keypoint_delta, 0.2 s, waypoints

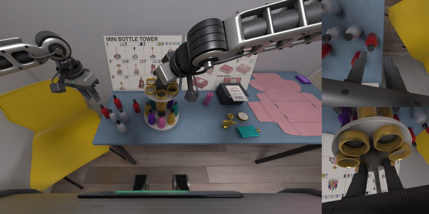R 5 252 312, -37 79 49, -80 0 -60, 29. L -290 340 309, 0 100 0, -97 0 22, 32. Base. Head 0 53. Camera 489, 0 80 61, 100 0 0

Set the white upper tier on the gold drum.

R501534500492500494508500506 L500500500 B500500500
